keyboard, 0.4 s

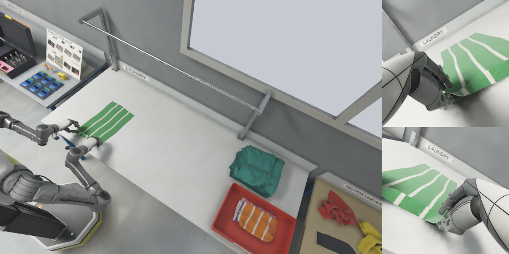R -556 1424 709, 4 94 33, 49 -31 82, 11, tips 16 36 135, 24 63 135, 6 63 135, -11 64 131. L -723 1424 821, 28 94 19, -49 31 -82, 17, tips 15 -31 135, 24 -62 135, 7 -65 136, -11 -63 131. Base. Camera 1461, 9 84 53, 99 -11 0

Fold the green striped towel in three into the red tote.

R> a6 s10 z3 thumb 0 -3 0 index 0 2 0 middle 0 3 1 ring 0 3 0 L> a7 s12 x1 index 0 -3 1 middle 0 -2 -1 ring 0 -3 0
